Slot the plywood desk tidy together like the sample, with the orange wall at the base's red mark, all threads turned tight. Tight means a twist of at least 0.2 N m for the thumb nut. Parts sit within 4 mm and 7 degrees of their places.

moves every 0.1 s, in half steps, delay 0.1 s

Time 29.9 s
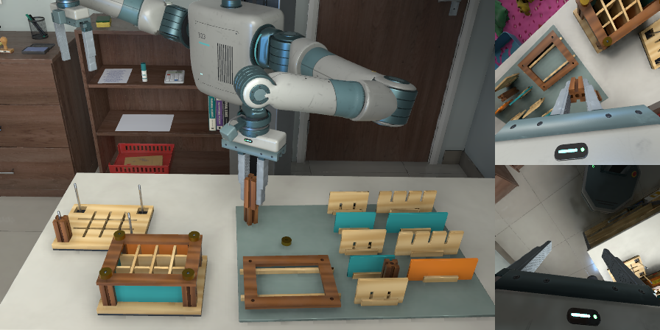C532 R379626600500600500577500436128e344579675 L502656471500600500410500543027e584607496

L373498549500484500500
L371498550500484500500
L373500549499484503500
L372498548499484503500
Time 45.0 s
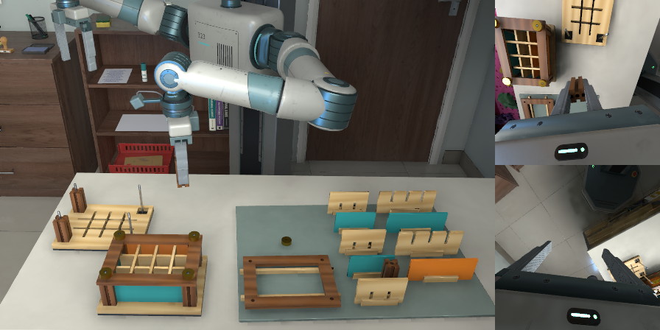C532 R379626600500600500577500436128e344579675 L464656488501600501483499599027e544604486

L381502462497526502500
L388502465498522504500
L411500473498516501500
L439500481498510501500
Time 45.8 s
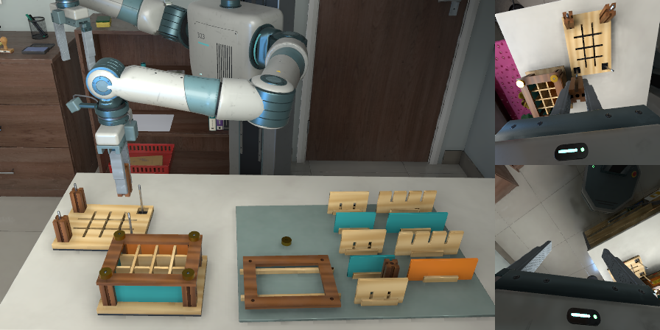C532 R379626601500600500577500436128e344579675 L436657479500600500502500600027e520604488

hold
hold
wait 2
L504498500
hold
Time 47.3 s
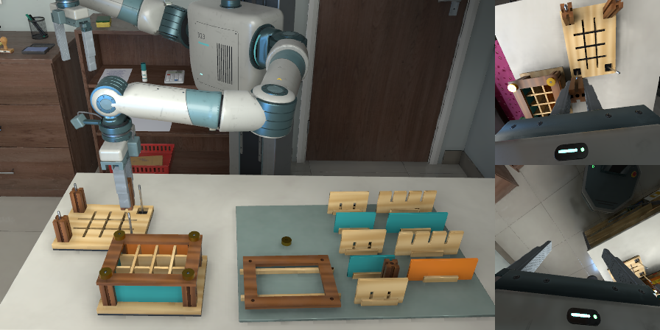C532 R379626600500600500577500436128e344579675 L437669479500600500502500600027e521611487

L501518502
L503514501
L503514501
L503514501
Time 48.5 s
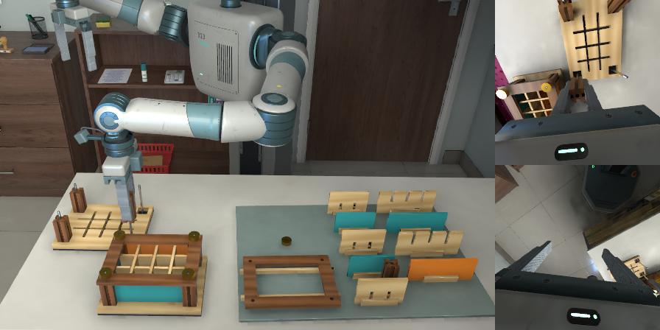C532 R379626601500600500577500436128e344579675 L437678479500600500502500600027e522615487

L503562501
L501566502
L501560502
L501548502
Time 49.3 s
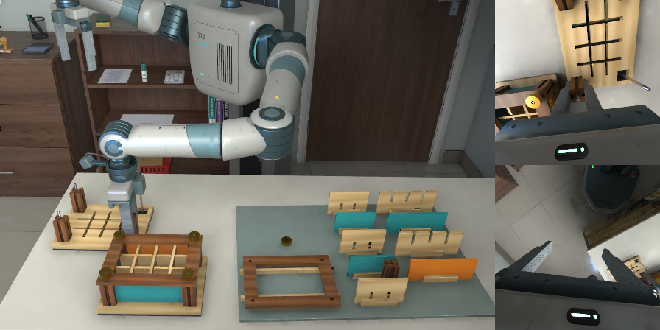C532 R379626600500600500577500436128e344579675 L437693479500600500501500600027e522623488

hold
hold
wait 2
L503502501e496498500
L503508501e496498500
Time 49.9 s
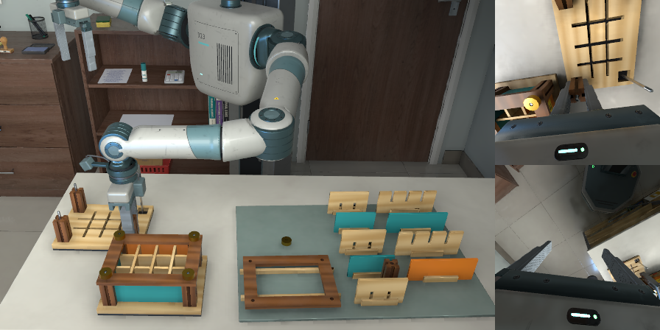C532 R379626600500600500577500436128e344579675 L437694479500600500501500600027e522623488

L503510501
L501508502
L501504502
hold
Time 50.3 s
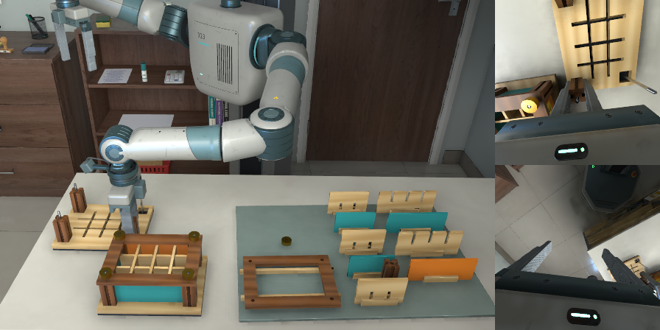C532 R379626601500600500577500436128e344579675 L437695479500600500501500600027e521623488

hold
L501502502500500500510
hold
hold
L503498501
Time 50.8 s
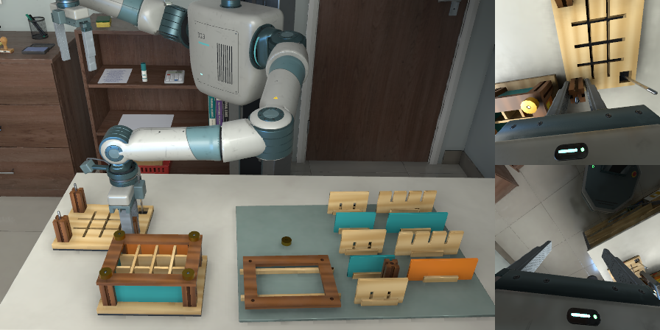C532 R379626600500600500577500436128e344579675 L437696479501600500501500600037e521623488

L503490501
L503468501
L503440501
L504408500
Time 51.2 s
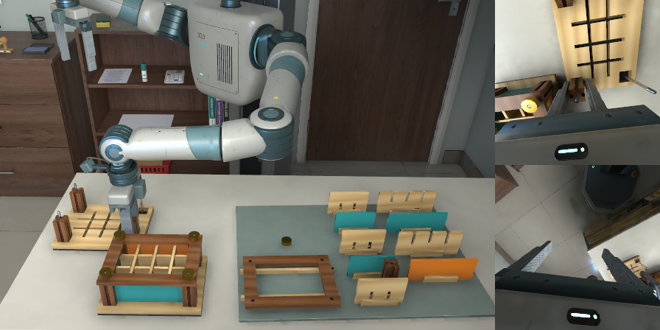C532 R379626600500600500577500436128e344579675 L437693479500600500501500600037e522621487

L513390499
L546394491500496500500
L579416484502490499500
L609446476502482499500
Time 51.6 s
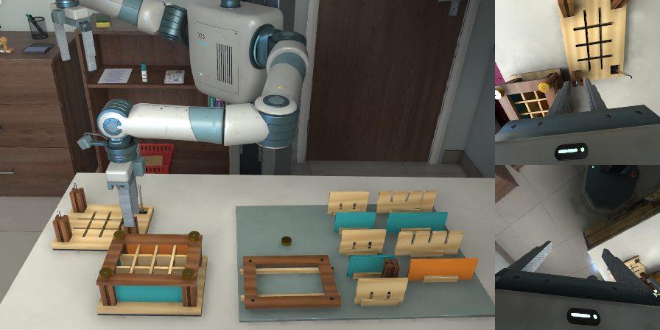C532 R379626601500600500577500436128e344579675 L441675478500600499500501600037e528613486

L623472472502474499509
L629488470500468500500
L629496470500464500500
L630500472500462500500
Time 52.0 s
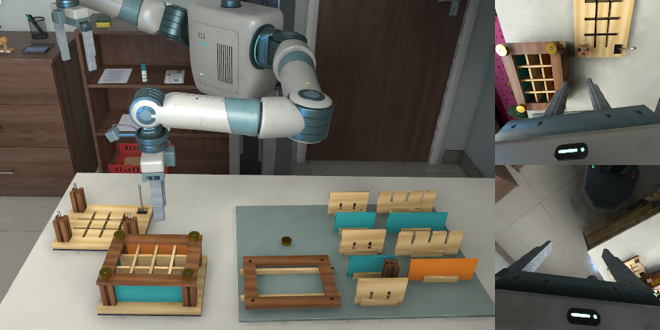C532 R379626600500600500577500436128e344579675 L465670472500600500481500598046e549612486

L630500472502460499500
L630498472502458499500
L628498471502456499500e607498529
L628498471500456500500e602496534
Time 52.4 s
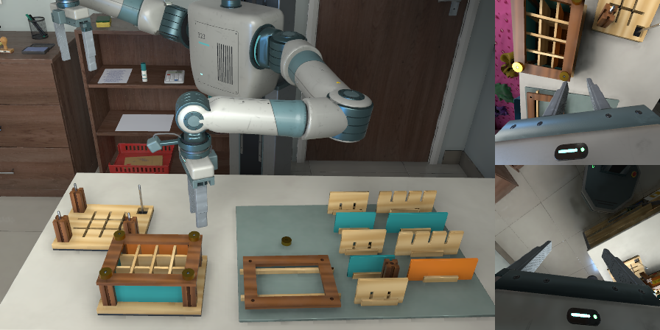C532 R379626600500600500577500436128e344579675 L485670468500600500460500592046e570612491

L626498472500456500500e596496538
L628498471499456498500e593500542
L628498471499456498500e587498543
L628498471499456498500
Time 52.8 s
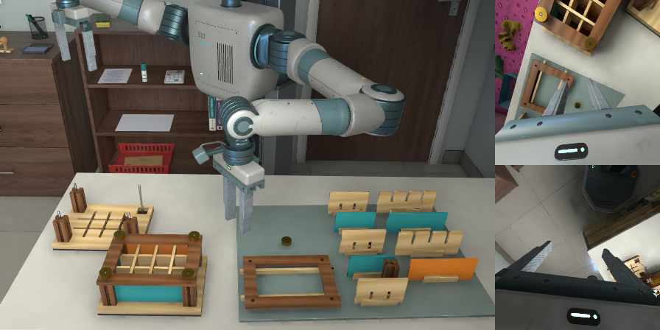C532 R379626600500600500577500436128e344579675 L508670462499600500436499577046e588612498

L628498471500456500500
L629498473500458500500
L630498472502460499500
L629498473501462497500
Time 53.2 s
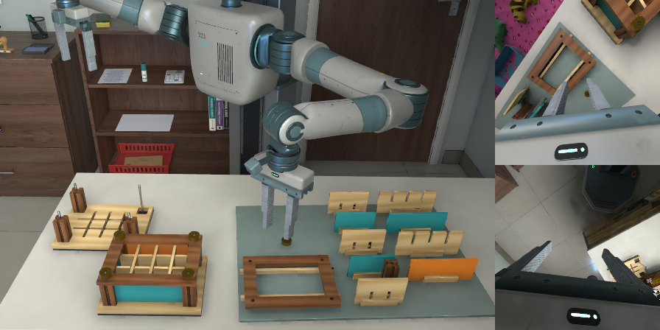C532 R379626600500600500577500436128e344579675 L531671457499600500418499558046e602612507

L628500471499464498500
L628502471499466498500
L628504471500466500500
L629506473500466500500
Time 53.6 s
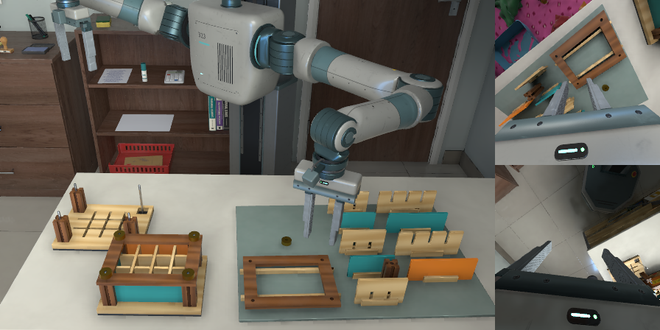C532 R379626600500600500577500436128e344579675 L557671450499600501407499536046e612611515

L629508473499466498500
L626508472499464498500
L615508474499464498500
L591508480499472498500
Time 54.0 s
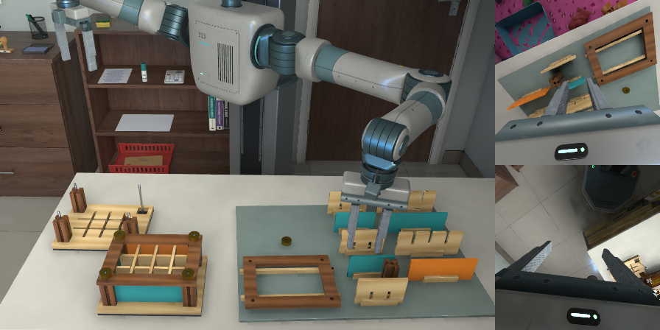C532 R379626600500600500577500436128e344579675 L576673446499600501401499517046e617611521

L564504487497482499500
L535502495
L514498501499496498500
hold
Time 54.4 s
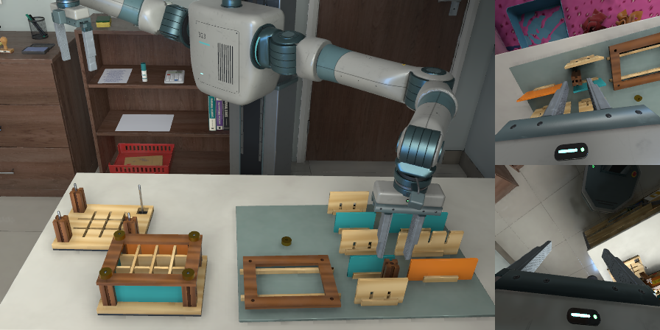C532 R379626600500600500577500436128e344579675 L587674443499600500400499506046e619611522

hold
hold
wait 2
L498496504
hold
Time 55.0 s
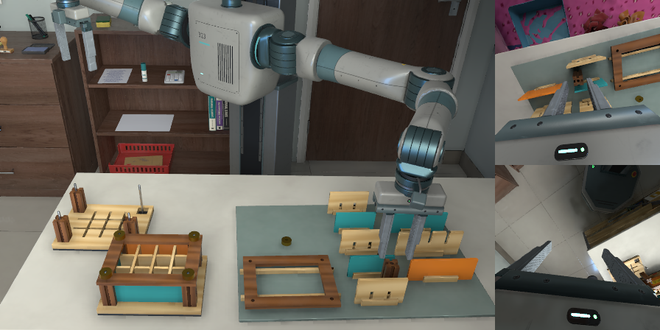C532 R379626600500600500577500436128e344579675 L587674443500600500400500506046e619611522

L497496502
hold
hold
hold
L499516503498502501500
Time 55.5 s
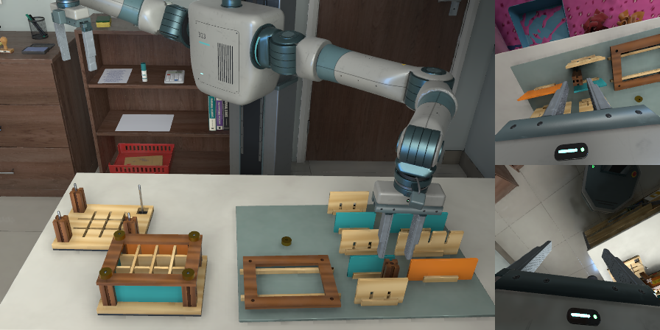C532 R379626600500600500577500436128e344579675 L587674443500600500400500506046e619611522

L498536504
L499552503
L499558503
L499562503
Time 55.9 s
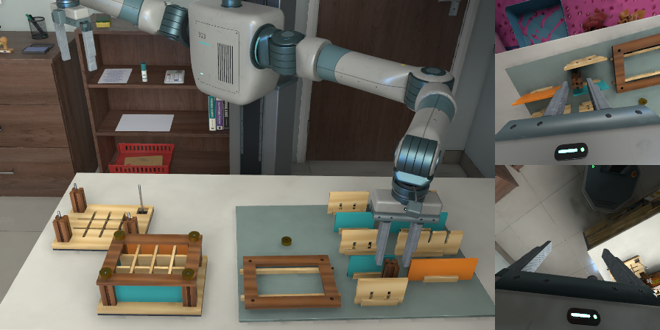C532 R379626600500600500577500436128e344579675 L587682443499600500400499507046e619611522

L499562503
L499556503
L499544503
L499526503
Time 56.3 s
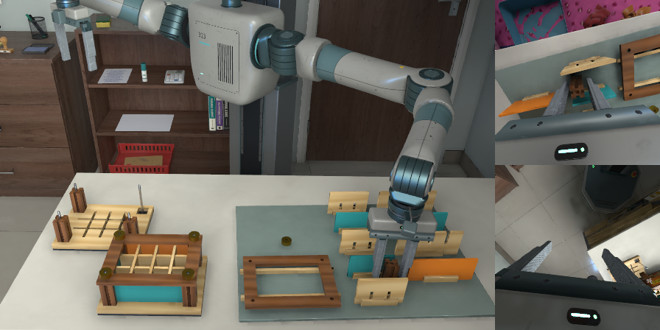C532 R379626600500600500577500436128e344579675 L587693443499600500400499507046e618612522

hold
hold
L499496503500502500460
L501496502500500500460
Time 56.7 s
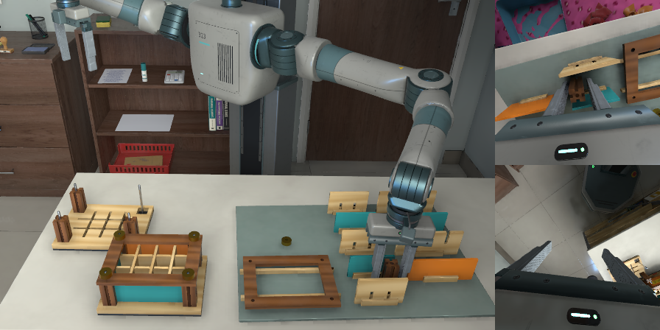C532 R379626600500600500577500436128e344579675 L587695443499600500400499507027e618612522

L501498502500500500473
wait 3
L499472503
L497442502
L491404505
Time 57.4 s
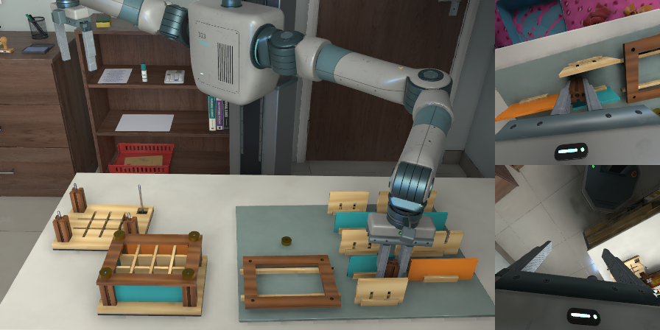C532 R379626600500600500577500436128e344579675 L587691443499600500400499507028e618612522

L485384509
L468376517
L450382526
L428396535
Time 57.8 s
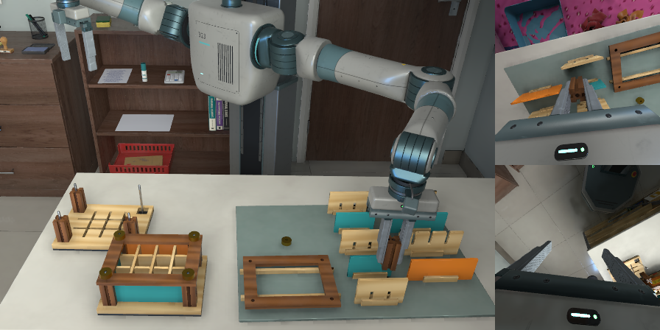C532 R379626600500600500577500436128e344579675 L583673445499600500400499507028e619610522

L410412541
L395434547
L387452553
L382470556500498500500
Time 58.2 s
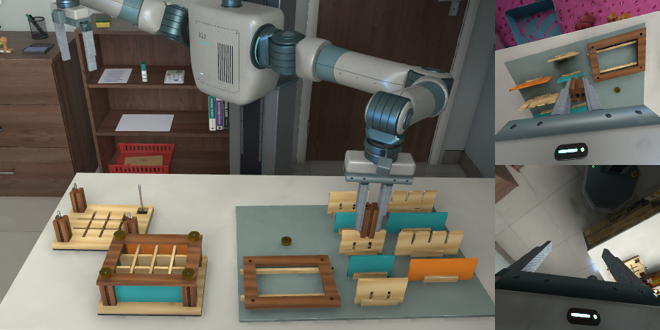C532 R379626600500600500577500436128e344579675 L567658452500600499400500507028e615610519

L379480555
Re501500497 L377490556e457494461
L377496556
L374498558
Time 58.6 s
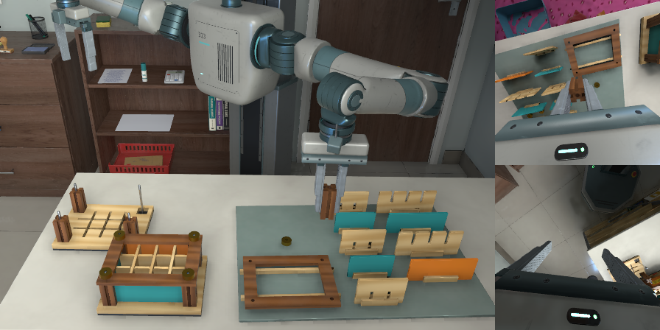C532 R379626600500600501577500436128e344579675 L546656461500600499400500506028e609610513

L370498560501498502500
L377498559
L378498558
L377500556e419494448
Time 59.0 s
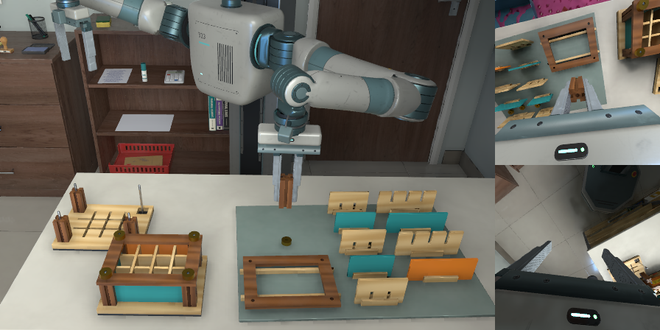C532 R379626600500600500577500436128e344579675 L521656472500600499400500505028e598609504

L377500556e409492447
L377498556501498502500e404488451
L377498556
L377498556
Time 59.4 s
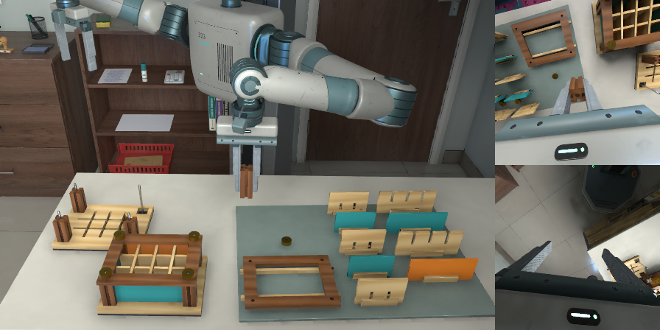C532 R379626600500600500577500436128e344579675 L502656481500600500400500504028e581607495

L378498558
L380498557500498500500
L379498555
L377498556
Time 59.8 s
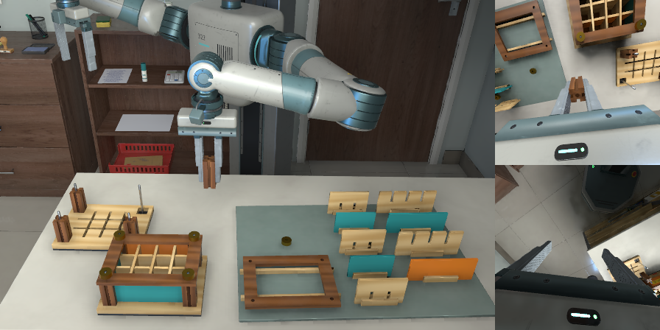C532 R379626600500600500577500436128e344579675 L480656490500600500400500503028e560606488

L377500556
L379500555
L379500555
L382498553499498503500e376490503
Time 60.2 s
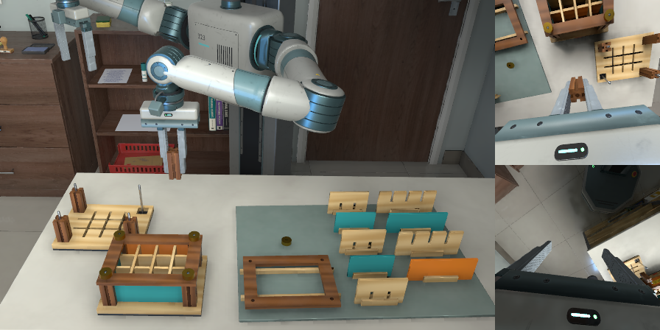C532 R379626600500600500577500436128e344579675 L458656500501600500400501503027e537605486

L389498552e381492509
L413498541e410492510
L441500529
L469500514
